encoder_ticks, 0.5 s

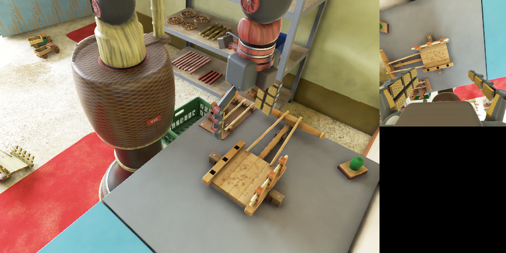R joints -2 15 14 99 0 53 2, 589 20 259, 0 0 -100, 0 -100 0, 132. Torso joints 252. Base. Camera 865 -342 689, -56 43 -71, 61 79 0
2025,2214,2203,3174,2047,2647,2071,132,252,0,0,2048

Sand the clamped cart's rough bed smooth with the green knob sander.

2025,2213,2203,3175,2047,2646,2072,132,252,10,2,2048
